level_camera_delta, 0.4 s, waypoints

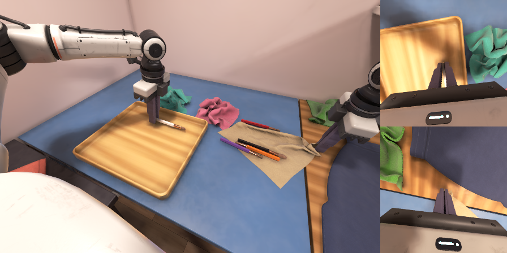R 411 379 324, 7 99 14, -42 16 -89, 2. L -136 373 460, -14 99 6, 42 1 91, 11. Base. Head 32 42. Camera 398, 0 67 74, 100 0 0

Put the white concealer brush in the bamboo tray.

R500500500500500500528 L499502499500500500519 B500500500 E501500
